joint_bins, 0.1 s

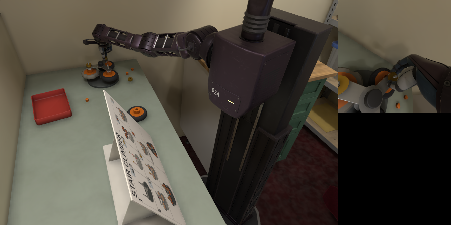R joints -2 65 43 43 12 -76 62, 169 -778 103, 0 0 -100, -48 -88 0, 19, tips 14 25 104, 19 55 105, 5 57 105, -8 34 54, -18 33 49. Torso joints 707. Base. Camera 629 372 746, -47 -60 -65, -80 61 2

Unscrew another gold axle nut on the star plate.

112 122 148 137 149 142 84 12 128 128 128 128 128 128 128 128 128 128 128 128 128 128 128 128 128 128 128
